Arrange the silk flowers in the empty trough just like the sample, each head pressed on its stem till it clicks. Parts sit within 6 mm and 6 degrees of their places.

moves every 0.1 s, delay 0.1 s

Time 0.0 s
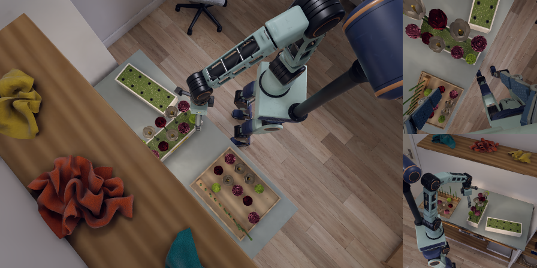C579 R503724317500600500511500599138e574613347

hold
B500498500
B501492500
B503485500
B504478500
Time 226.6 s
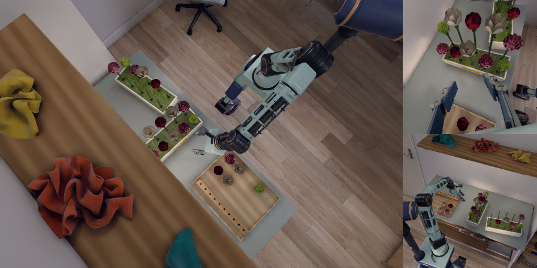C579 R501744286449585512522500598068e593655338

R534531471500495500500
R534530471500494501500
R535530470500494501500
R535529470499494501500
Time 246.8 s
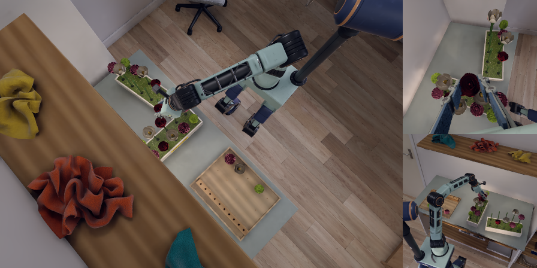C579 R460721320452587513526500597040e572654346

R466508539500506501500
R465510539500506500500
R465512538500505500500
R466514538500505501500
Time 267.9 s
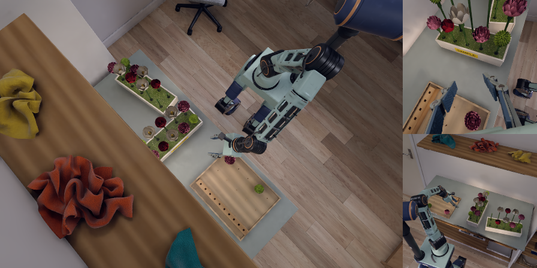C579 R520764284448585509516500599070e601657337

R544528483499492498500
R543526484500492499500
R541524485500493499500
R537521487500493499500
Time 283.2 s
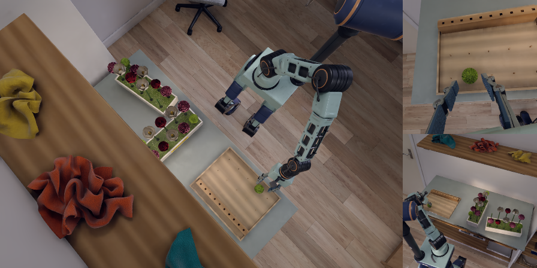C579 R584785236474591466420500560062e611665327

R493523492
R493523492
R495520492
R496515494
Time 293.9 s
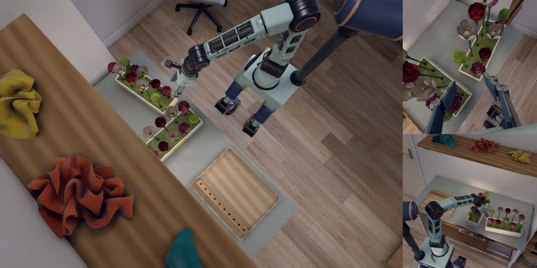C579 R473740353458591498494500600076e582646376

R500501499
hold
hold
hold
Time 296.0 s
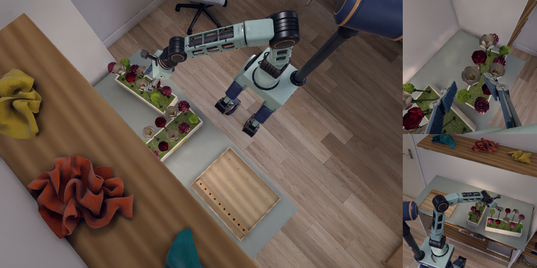C579 R443729357443582497494500600071e568650361

R489519500
R486522500
R485521499
R487519499
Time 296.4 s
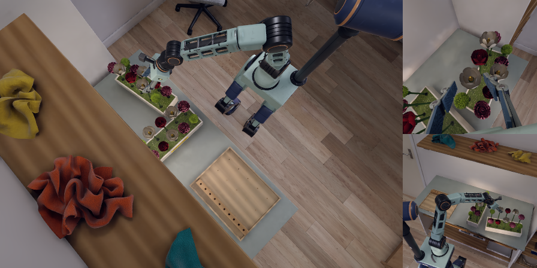C579 R439737357443582497494500600071e562653358

R491514499
R494509500
R497504500
hold
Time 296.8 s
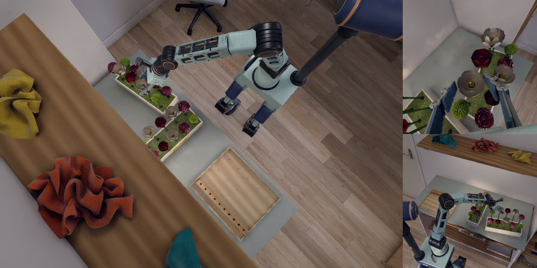C579 R434743357443582497494500600071e557656356

hold
R500500500500500500476
hold
hold
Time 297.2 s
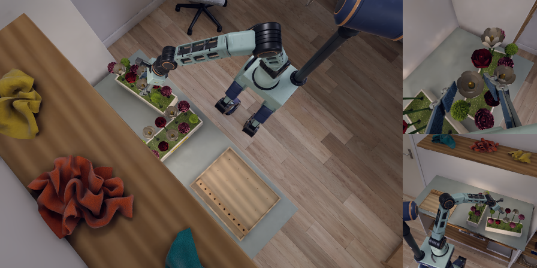C579 R434743357443582497494500600069e556656356

hold
hold
hold
hold
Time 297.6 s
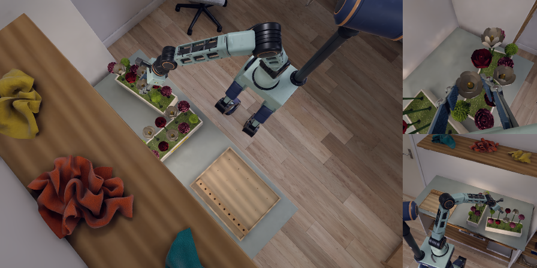C579 R434744357443582497494500600054e556656356

R500500500499500500490
hold
hold
hold
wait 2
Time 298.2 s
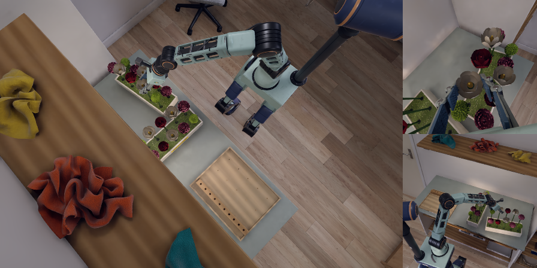C579 R434744357443582497494500600054e556656356

R500497499
R499495498
hold
R499500498
R500503499
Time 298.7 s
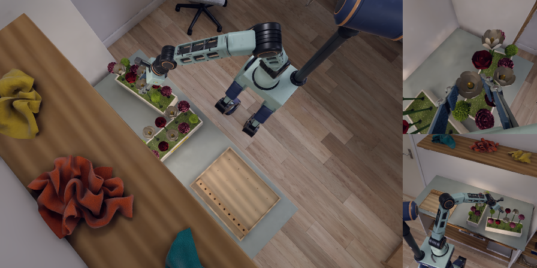C579 R434742357443582497494500600054e556656356

R500504499499500500516
hold
R500501500
R500500501500500500500
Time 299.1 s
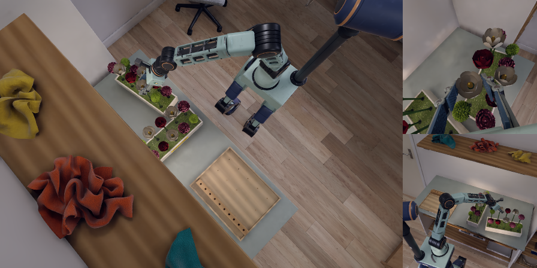C579 R433743356443582497494500600058e556656356

hold
hold
R507495500
R514489501
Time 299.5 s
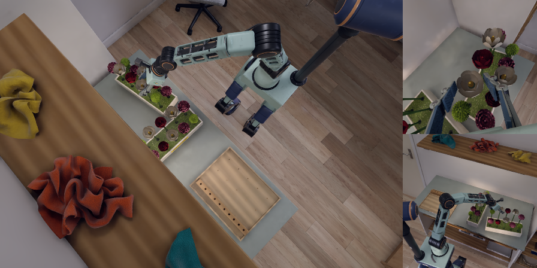C579 R433743357443582497494500600070e556656356

R519485502
R520486505500500499500
R524488512500500497500
R529490521501500495500
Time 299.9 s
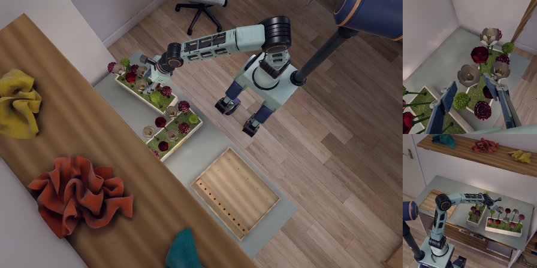C579 R441738358443582496494500600070e564652359

R531494531501500492500
R532497537501500489524
R530500537501500489500
R526500533501501491528
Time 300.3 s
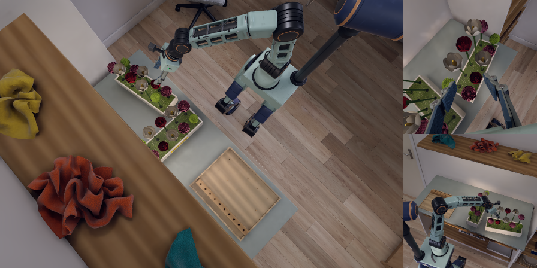C579 R453735367450587497494500600070e572648368

R520500526501501493500
R513500517500500494500
R507500508
R502500502
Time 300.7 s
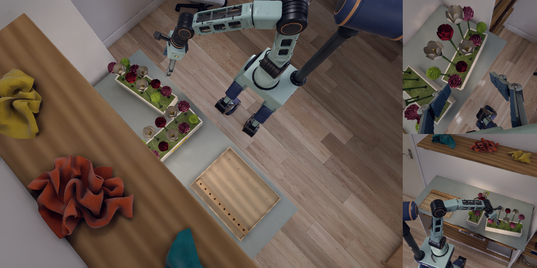C579 R463735380461592498494500600100e575647372

hold
hold
hold
hold
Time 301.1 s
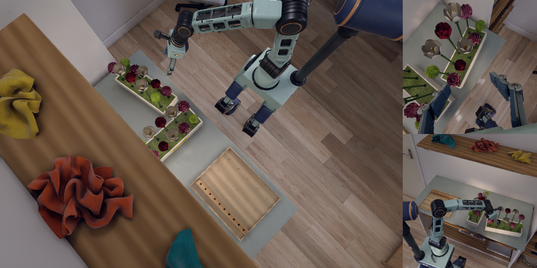C579 R464735381462593497494500600100e574647372

hold
hold
hold
hold
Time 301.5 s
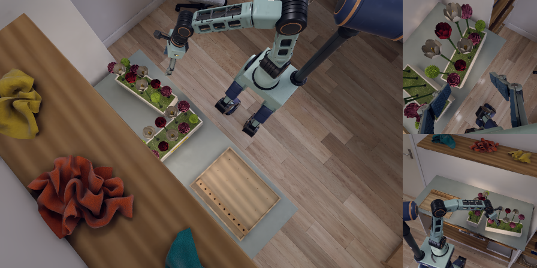C579 R464735381462593498494500600100e574647372

hold
hold
hold
hold
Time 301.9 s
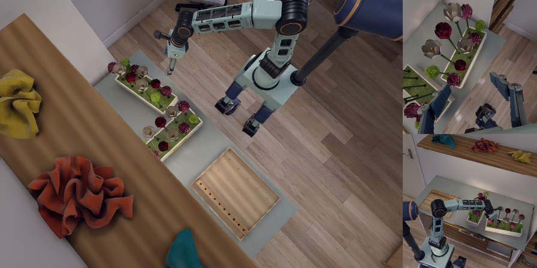C579 R464735381462593498494500600100e574647372

done
